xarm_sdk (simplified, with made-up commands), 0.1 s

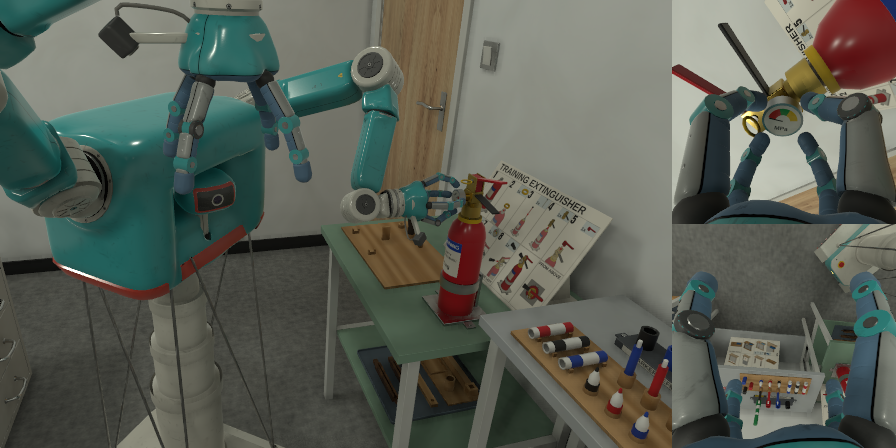R 421 -370 538, 0 0 -100, 0 100 0, 126, tips 0 -73 123, 72 0 123, 0 72 123, -72 0 123. L 541 271 294, 76 64 1, 8 -8 -99, 43, tips 0 28 123, 28 0 123, 0 -28 123, -28 0 123. Base. Camera 682 -753 683, -34 84 -42, 92 39 4
right.set_servo_cartesian([421.0, -369.9, 538.2, -180.0, -0.1, -179.9])
right.set_gripper_position(850)
right.move_thumb(0.0, -72.6, 123.2)
right.move_index(72.4, 0.0, 123.3)
right.move_middle(0.0, 72.4, 123.3)
right.move_ring(-72.4, 0.0, 123.3)
left.set_servo_cartesian([540.5, 270.9, 294.0, -89.7, -6.5, -49.9])
left.set_gripper_position(287)
left.move_thumb(0.0, 27.8, 123.0)
left.move_index(27.9, 0.0, 123.0)
left.move_middle(0.0, -28.1, 122.9)
left.move_ring(-27.7, 0.0, 123.2)
base.move(0.0, 0.0, 0.0)

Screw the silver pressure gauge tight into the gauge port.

right.set_servo_cartesian([420.8, -370.3, 537.8, -180.0, 0.0, -180.0])
right.move_middle(0.0, 72.3, 123.3)
right.move_ring(-72.3, 0.0, 123.3)
left.set_servo_cartesian([540.7, 270.3, 294.5, -89.4, -32.6, -50.5])
left.set_gripper_position(286)
left.move_thumb(0.0, 28.1, 123.0)
left.move_index(27.2, 0.0, 123.3)
left.move_middle(0.0, -28.3, 122.9)
left.move_ring(-28.0, 0.0, 123.3)
